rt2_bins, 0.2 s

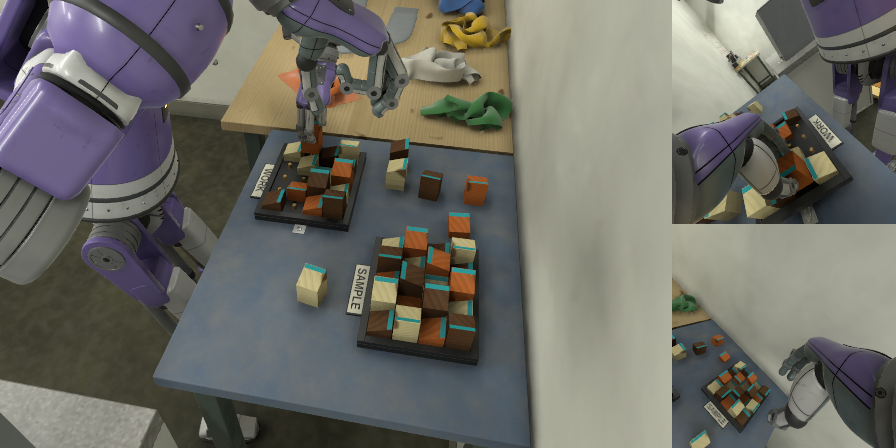R 335 -300 410, 1 0 -100, 100 0 1, 51, tips 15 14 124, 24 80 126, 6 80 125, -10 40 66. L 289 109 86, 0 -1 -100, 24 97 -1, 33, tips 15 -22 124, 23 -70 125, 6 -70 125, -11 -43 56. Base. Camera 298 -804 730, 3 70 -71, 100 -5 -1

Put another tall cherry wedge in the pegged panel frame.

0 128 128 128 128 128 128 120 128 128 128 128 128 128 128 128 128 128 128 128 128 128 124 128 128 128 208 128 128 128 128 128 128 128 128 128 128 128 128 128 128 128
